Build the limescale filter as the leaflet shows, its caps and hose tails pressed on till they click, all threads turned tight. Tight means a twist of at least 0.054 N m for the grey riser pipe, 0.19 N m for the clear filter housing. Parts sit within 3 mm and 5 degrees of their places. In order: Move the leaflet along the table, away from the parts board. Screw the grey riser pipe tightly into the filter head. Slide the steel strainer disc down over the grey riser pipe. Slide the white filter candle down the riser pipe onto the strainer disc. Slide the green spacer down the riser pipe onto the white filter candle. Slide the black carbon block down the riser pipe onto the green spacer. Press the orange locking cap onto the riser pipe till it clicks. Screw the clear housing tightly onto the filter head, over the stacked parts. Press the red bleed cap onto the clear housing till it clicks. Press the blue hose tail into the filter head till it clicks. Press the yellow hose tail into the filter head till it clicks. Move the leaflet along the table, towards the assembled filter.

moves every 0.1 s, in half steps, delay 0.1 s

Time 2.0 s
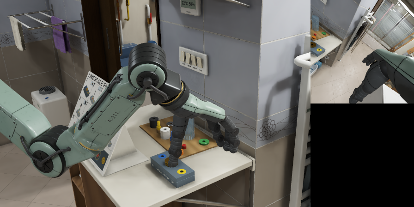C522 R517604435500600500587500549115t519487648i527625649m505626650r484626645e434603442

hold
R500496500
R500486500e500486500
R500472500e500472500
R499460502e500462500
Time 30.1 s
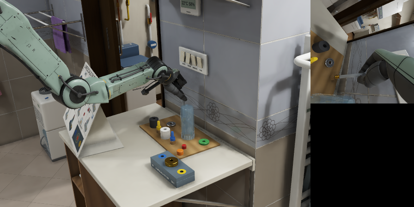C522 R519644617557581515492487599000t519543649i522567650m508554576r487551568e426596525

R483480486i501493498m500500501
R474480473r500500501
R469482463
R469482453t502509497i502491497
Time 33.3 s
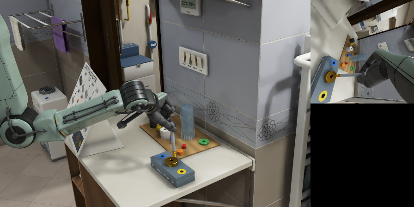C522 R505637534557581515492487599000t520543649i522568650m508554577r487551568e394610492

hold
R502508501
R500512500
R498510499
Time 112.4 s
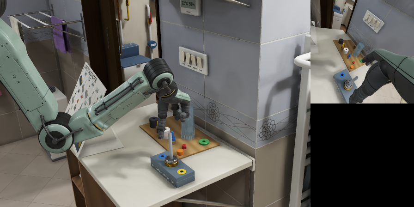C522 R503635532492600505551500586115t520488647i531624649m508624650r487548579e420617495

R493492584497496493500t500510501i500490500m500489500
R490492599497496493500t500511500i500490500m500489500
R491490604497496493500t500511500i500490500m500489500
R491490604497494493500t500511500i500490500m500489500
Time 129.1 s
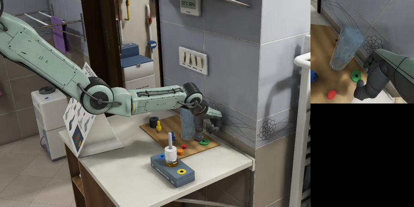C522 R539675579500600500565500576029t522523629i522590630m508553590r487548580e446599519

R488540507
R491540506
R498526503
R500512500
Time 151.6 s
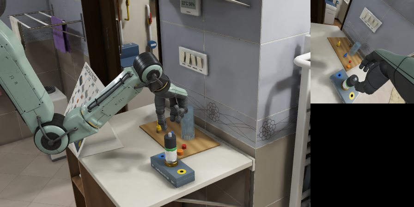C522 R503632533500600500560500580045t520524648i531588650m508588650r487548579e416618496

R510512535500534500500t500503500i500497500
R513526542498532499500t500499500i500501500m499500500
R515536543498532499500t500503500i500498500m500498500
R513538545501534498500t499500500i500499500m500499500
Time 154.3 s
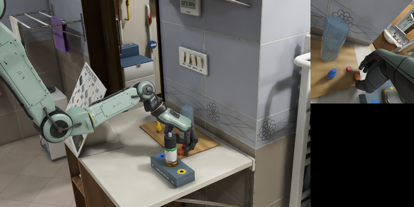C522 R512674561499600500598501482037t519528648i531584650m508584650r487548580e412618511

R499512502
hold
hold
Rt500503500i500497500m500497500
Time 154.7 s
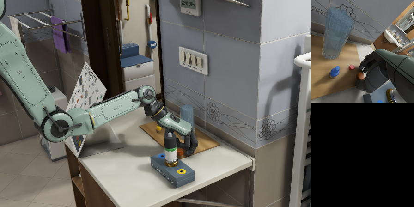C522 R512677561499600500598501482037t519528648i531584650m508584650r487548580e412617512

Rt500504500i500496500m500495500
Rt500504500i500496500
Rt500503500i500496500m500495500
Rt500503500i500496500m500495500
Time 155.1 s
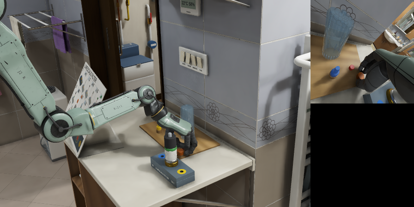C522 R512677562499600500598501482029t520532648i531580650m508580650r487548580e412617512

Rt500503500i500496500m500495500
Rt500503500i500496500m500495500
Rt500503500i500496500m500495500
Rt500499500i500496500m501500500
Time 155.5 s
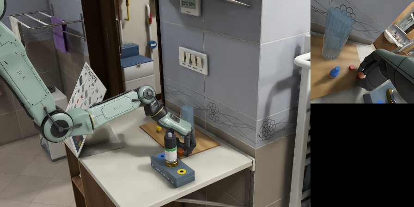C522 R512677561499600500598501482021t520535649i531575650m508574650r487548580e412617512

Ri500495500m500501500
Rt500503499i499500500m500498499
Rt501509498i499499499m499495498r500500498
Rt501510498r500500496
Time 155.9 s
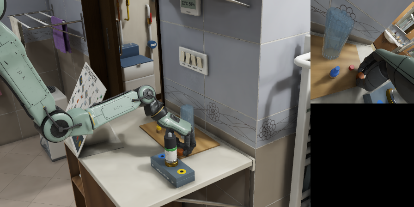C522 R512677561499600500598501482020t520534648i531573650m508573650r487548580e412617512

Rt500507499i500498499m500496499
Rt500507499i500497499r500500496
Rt500508498i500496499m500495498r500500497
Rr500500497
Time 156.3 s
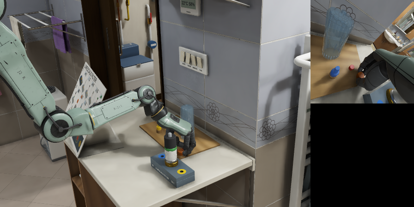C522 R512677561499600500598501482019t520536648i531574650m508573650r487548576e412617512

Rt500509498i499496499m500494498r500501497
Rr500501497
R500494500
R500486500r500501497
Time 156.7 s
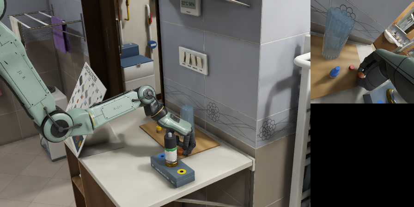C522 R512677561499600500598501482018t520536649i531573650m508573650r487549571e412617512

R501468498t501510498r500501497
R499448497500496500500
R496428488500494500500r500502498
R494412477500492500500t501511497i499495499
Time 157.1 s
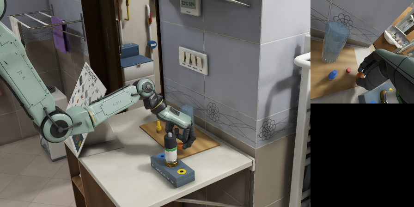C522 R512668561500600500599500484018t520536649i531573650m509573650r487550568e412618511

R490406465500492500500t501512496m499493497
R484410451500492500500i499494498
R482416440499492502500
R480424429499492502500t500512497
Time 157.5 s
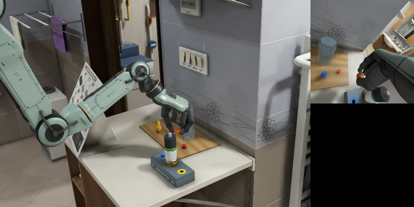C522 R509648552501600501599500490017t520536648i530573650m508573650r487552567e410619508

R479430424499492502500
R477434422499492502500
R481460435499492502500
R488504456499492502500
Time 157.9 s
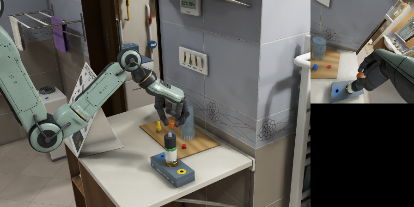C522 R505635538500600501600500495017t519536648i530573649m508572650r487552567e407620502

R494524477
R498516492
Rt501510498i500496499m500494498
Rt501508498i500497499m500495498
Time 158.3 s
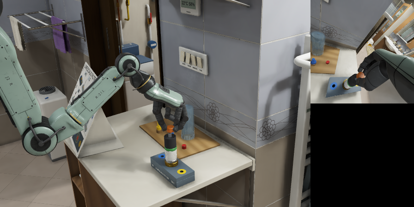C522 R503636532500600501600500499017t519536648i530572649m508572650r487552567e404621499

hold
hold
hold
hold
R498506499
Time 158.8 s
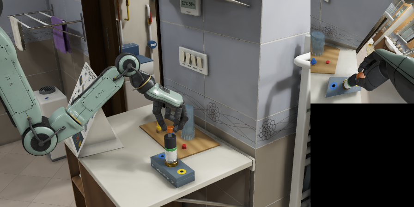C522 R503636532500600500600501499018t520536648i531573649m508573650r487552567e404621499

R496510499
R496514499
R498512499
R500506500
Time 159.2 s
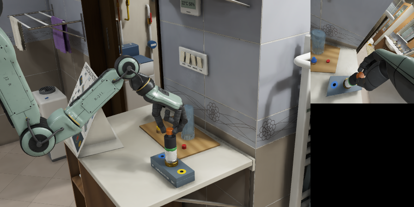C522 R502639532499600500600501499018t520536648i531573649m508573650r487552567e402621499

R500502500
hold
hold
R500506500
R500512500
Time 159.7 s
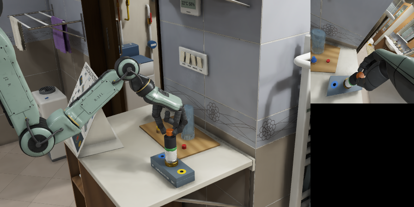C522 R502639532500600500600500499018t520536648i531573649m508573650r487552567e402621499

hold
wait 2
Rt500507499i499498500m500496499
Rt500502500i500499500m500499500
Rt500499500i500500499m500501500
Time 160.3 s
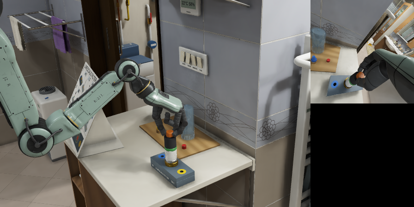C522 R502641532500600500600500499018t520535649i531573650m508573650r487552567e401621498

R500502500i500501500
Rt500499500i500501500m500501500
Ri500502500m500501500
Rt500497500i500503500m500503500
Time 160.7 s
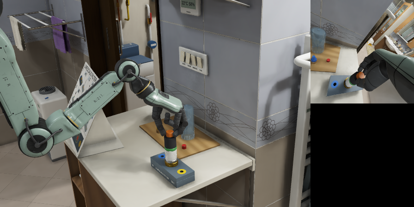C522 R502641532499600500600501499021t520534649i531574650m508574650r487552567e401622498

Rt500494500i500508500m500509500r500498504
Rt500494500i500508501m500509500r500497507
Rt500497500i500506500r500497508
Rr500499507
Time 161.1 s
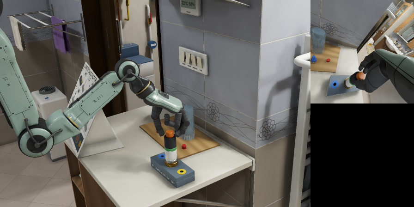C522 R502641532499600500600501499035t519528649i531582650m508583650r487549572e401622498

Rm500501500r500500505
Rr500500504
hold
hold
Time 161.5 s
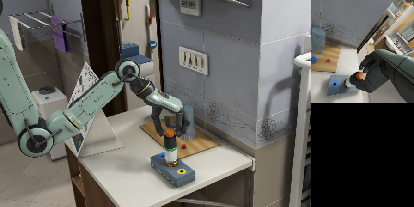C522 R502641532499600500600501499037t519528649i531584650m508584650r487549579e401622498

R502482501
R506466499
R519472496
R534488496
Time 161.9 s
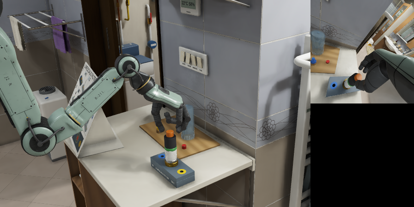C522 R503636532500600501600500499037t519528649i531584650m508584650r487548580e403621499

R535504494
R529510495
R516516498
R503520499
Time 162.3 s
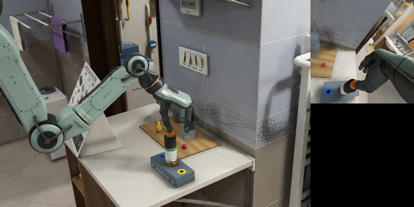C522 R510637531499600501600501499038t519527649i531584650m508584650r487549580e409620501

R498530499t500502500
R500538500498500499500
R500538500
hold
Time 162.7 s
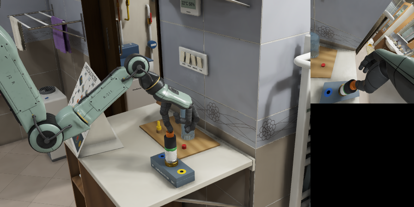C522 R510637531499600501600501499037t519527648i531584650m508584650r487549580e409620501

hold
R501518498
R498500499t501502501
R486492503
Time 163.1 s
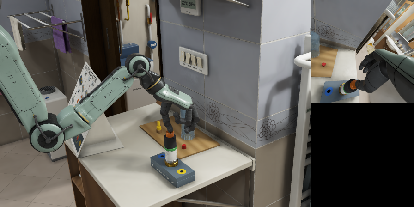C522 R510637531498600501600502499037t520528649i531584650m508584650r487549580e410620501

R471490505t500501500
R463496505t500499500
R466506504
R482522502
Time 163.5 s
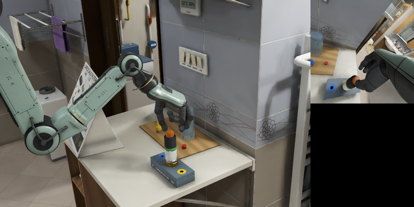C522 R504636532500600500600500499036t520529649i531584650m508584650r487549580e406621500

R497530501
R502520501
hold
hold
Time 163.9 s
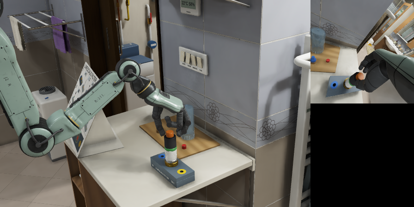C522 R503641532500600500600500499036t520528649i531584650m508584650r487549580e401621499

hold
Rt500503500i500499501m500498500
Rt500506500i500496501m500494500
Ri500495500
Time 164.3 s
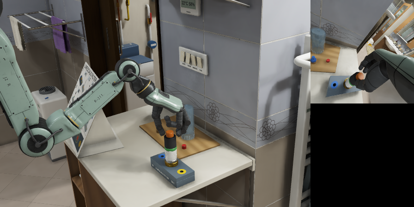C522 R503641532500600500600500499034t520530649i531583650m508583650r487549580e401621499

R500500500t500506500i500493500m500494500
Rt500500499i500493500m500494500
Ri500494500m500494500
Ri500493500m500494500
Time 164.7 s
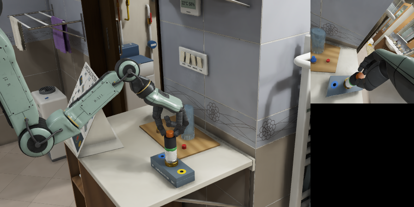C522 R503640532500600500600500499023t520533649i531575651m508575650r487549580e401621499

Ri500493500m500494500
Ri500493499m500494499
Ri499497499m500499499
Rt500506499i499497498m500498498r500500499
Rt500510498i499496498m500497498r500500496
Rt500509499
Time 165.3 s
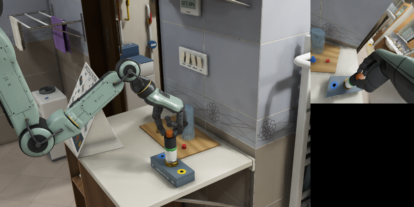C522 R503641532500600500600500499019t520531648i531569650m508570650r487549579e402621499

Rt500506499i499496499m500497499r500500496
Rr500500497
Rr500500497
Rr500501497
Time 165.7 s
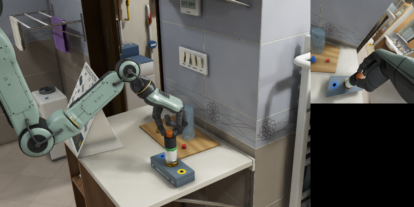C522 R503641532500600500600500499018t520533649i531569650m508570650r487549574e401621499

Rt501506499r500501497
R500498500t501507499r500501497
R500494500r500501497
hold
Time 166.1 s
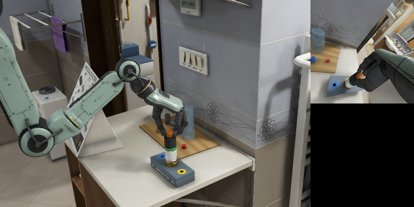C522 R503641532500600500600500499018t520532649i531569650m508570650r487550571e402621499

Rt500507498i499495498m499496498r500501498
Rt500508498r500501499
hold
Rt500506499i499496499m500497499
Rt500502500i500499500m500499500
Rt500499500i500501500m500501500
hold
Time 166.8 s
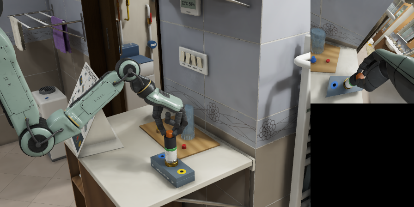C522 R503640532500600500600500499019t520532649i531570650m508570650r487551568e402621499

Rt500499500i500501500m500501500
Rt500499500i500501500m500501500
Rt500497500i500503500m500503500
Rt500494500i500508500m500509500r500498504
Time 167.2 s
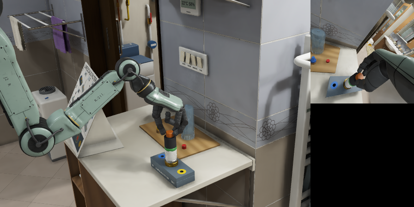C522 R503640532500600500600500499022t519530649i531571650m508572650r487551568e402621499

Rt500494500i500513500m500512500r500498507
Rt500497500i499510500r500497508
Rr500499507
Rt500502500
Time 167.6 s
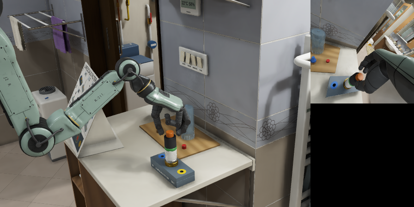C522 R503640532500600500600500499040t519525649i531583650m508584650r487548576e402621499

R500498500t500503500r500500503
R500488500
R500476500r500500501
R500474500
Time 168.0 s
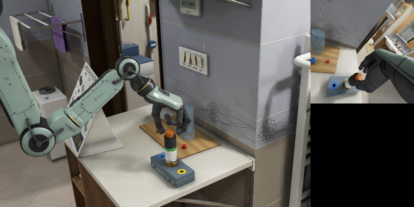C522 R503638532500600500600500499038t519527649i530584650m508584650r487548579e402621499

R500478500
R498486499
hold
R500500500
